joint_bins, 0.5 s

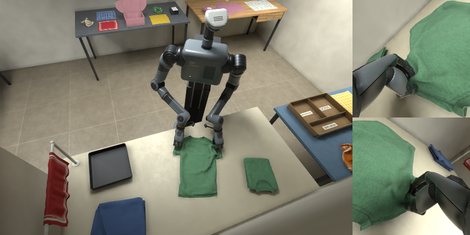R joints 1 25 -57 98 -22 -62 75, 427 -65 17, 1 1 -100, 100 -8 1, 27, tips 17 26 123, 26 69 125, 6 69 124, -14 67 121. L joints -26 12 -28 105 -34 -54 62, 386 208 18, 1 0 -100, -91 -42 -1, 26, tips 17 -26 123, 25 -68 124, 6 -69 124, -14 -67 121. Torso joints 808. Base. Camera 1076 -12 1252, -58 -9 -81, -20 98 4

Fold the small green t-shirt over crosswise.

128 128 128 129 128 128 128 0 131 151 118 127 114 123 128 120 125 128 128 128 127 128 128 129 128 128 128 0 130 106 119 127 142 124 128 137 125 128 130 128 128 128 128 128
